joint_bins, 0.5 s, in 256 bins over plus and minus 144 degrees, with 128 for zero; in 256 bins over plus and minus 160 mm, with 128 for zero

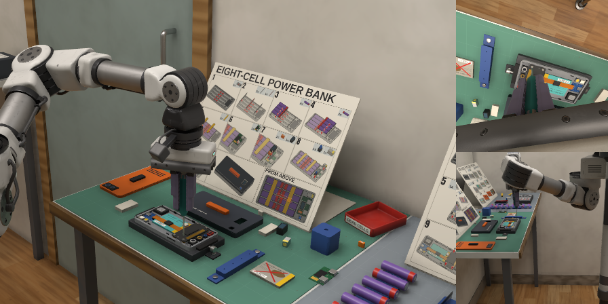R joints -60 110 72 125 63 92 -114, 597 -52 960, 0 0 -100, -71 70 0, 14. Torso joints 538. Base. Camera 132 -912 1466, 51 77 -38, 84 -53 3

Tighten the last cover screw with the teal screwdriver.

128 128 128 128 128 128 127 0 128 128 128 128
